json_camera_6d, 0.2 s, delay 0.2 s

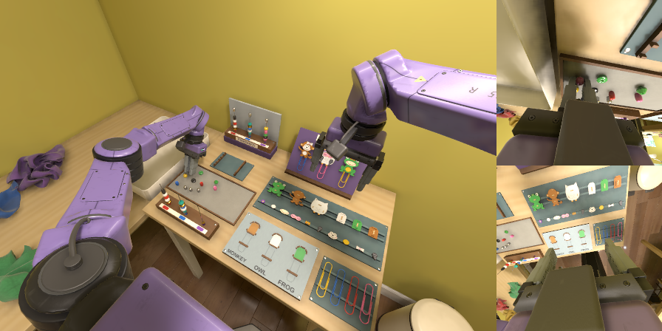R 198 18 481, 0 68 74, 85 39 -36, 94. L -229 18 856, -21 88 42, 86 38 -34, 15. Base. Camera 653, 0 -68 -74
{"right": {"position": [0.198, 0.018, 0.481], "rotation": [0.530, -0.625, 0.573, 0.848, 0.391, -0.358], "gripper": 0.094}, "left": {"position": [-0.229, 0.018, 0.856], "rotation": [0.462, -0.291, 0.838, 0.860, 0.375, -0.345], "gripper": 0.015}, "base": [0.000, 0.000, 0.000]}

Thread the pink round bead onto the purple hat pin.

{"right": {"position": [0.199, 0.018, 0.481], "rotation": [0.530, -0.625, 0.573, 0.848, 0.391, -0.358], "gripper": 0.094}, "left": {"position": [-0.220, 0.002, 0.821], "rotation": [0.462, -0.291, 0.838, 0.860, 0.376, -0.344], "gripper": 0.010}, "base": [0.000, 0.000, 0.000]}
